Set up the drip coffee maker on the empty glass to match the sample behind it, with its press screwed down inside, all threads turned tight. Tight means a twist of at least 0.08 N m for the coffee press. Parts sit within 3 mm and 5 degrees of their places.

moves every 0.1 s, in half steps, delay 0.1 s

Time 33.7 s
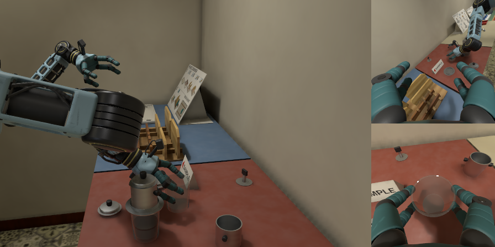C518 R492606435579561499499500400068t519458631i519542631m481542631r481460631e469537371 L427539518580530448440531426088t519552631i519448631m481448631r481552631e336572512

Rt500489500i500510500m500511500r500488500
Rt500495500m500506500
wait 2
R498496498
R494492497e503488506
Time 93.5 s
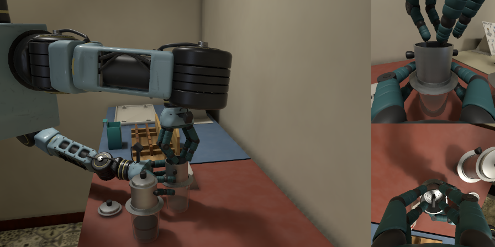C518 R496580432510599487420500440020t518482631i519518631m481519631r481482631e504517365 L492600436596504473473500404055t518536631i519465631m481461631r481541631e372579482

R506498517500354498500 Li502530492m502531493r502470494
R502498518500354498500 Li502530492m502531493r502470494
R498498518500354498500 Li502530492m502531493r502470494
R494498519500354500500 Li502530492m502531493r502470494
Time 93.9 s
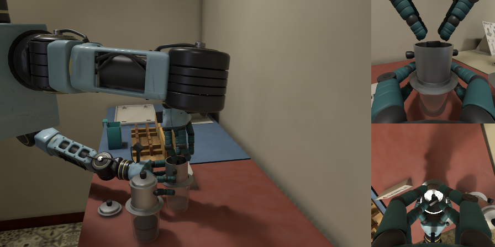C518 R498579436517599500497500400020t518482631i519518631m481519631r481482631e503517361 L492600436596504473473500404055t518536631i519465631m481461631r481541631e372579482

R490498517500354500500 Li502530492m502531493r502470494
R486500516500356500500t500501500i500499500m500499500 Li502530492m502531493r502470494
R483508512502356500500t500505499i500493498m500493498r500506499 Li502530492m502531493r502470494
R481516510502360500500t500505500i500495500m500495500r500504500 Li502530492m502531493r502470494
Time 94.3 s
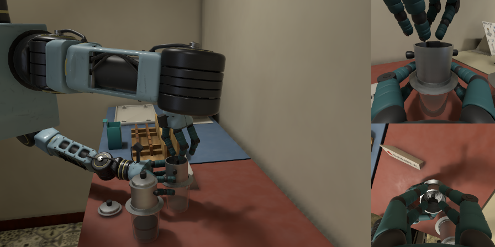C518 R496580439511599513576500435019t518483631i519518631m481518631r481482631e500517357 L492600436596504473473500404055t518536631i519465631m481461631r481541631e372579482

R485520506502392500500t500505500i500495500m500495500r500504500 Li502530492m502531493r502470494
R488520503502430500500t500504500i500497500m500496500r500504500 Li502530492m502531493r502470494
R494514501t500505500i500496500m500495500r500499500 Li502530492m502531493r502470494
R496506498500498500500t500505500i500496500m500495500 Li502530492m502531493r502470494
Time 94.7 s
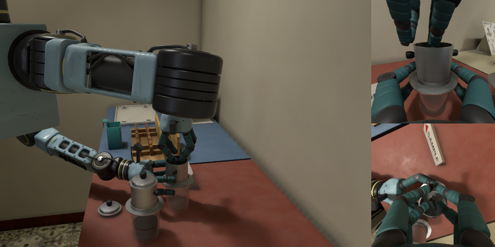C518 R494583440502598517599500488008t518488631i519513631m481513631r481486631e500517356 L492600436596504473473500404055t518536631i519465631m481461631r481541631e372579482

R504500498500550500500t500505500i500496500m500495500r500498500 Li502530492m502531493r502470494
R509498495500598500500t500505500i500496500m500501500e507496507 Li502530492m502531493r502470494
R513500492500632500500i500496500e512496515 Li502530492m502531493r502470494
R513500488500642500500i500495500e513496523 Li502530492m502531493r502470494
